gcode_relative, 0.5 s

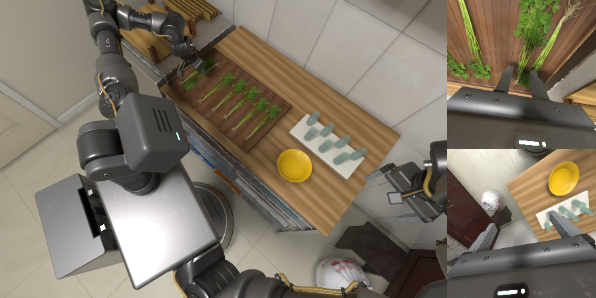R 554 -303 337, 0 0 -100, 0 100 0, 110. L 416 525 58, 35 10 -93, -27 96 0, 36. Base. Camera 138 -173 919, 18 31 -93, 87 -50 0

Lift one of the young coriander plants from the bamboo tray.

T2 G91 G1 X1.5 Y-0.3 Z-30.4 A0.0 B0.0 C0.5 S31.0
